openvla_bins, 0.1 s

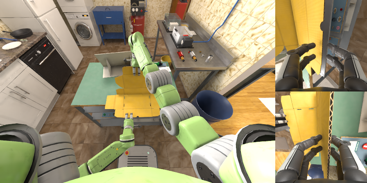R -8 -141 740, 0 65 76, -3 -76 65, 1, tips 18 -4 146, 18 13 147, -18 13 147, -18 -4 146. L -66 216 755, -3 -22 98, 3 97 22, 30, tips 19 23 146, 18 -23 146, -18 -23 146, -18 23 146. Base. Head 0 54. Camera 1560, 0 -58 -81

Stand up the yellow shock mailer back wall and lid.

128 128 128 128 128 128 5 128 128 128 128 129 127 128 129 127 128 127 127 128 128 128 128 128 128 61 128 128 128 128 128 128 128 128 128 128 128 128 128 128 128 128 128
